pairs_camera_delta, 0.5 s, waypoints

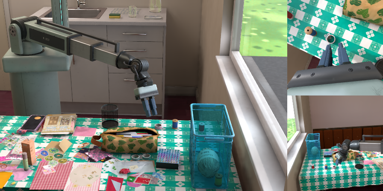R 34 79 1794, 24 97 -4, -87 20 -46, 21. Camera 828, 0 -92 -39

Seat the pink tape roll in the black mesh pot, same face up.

position x=+20 y=+32 z=-24 grip=-3
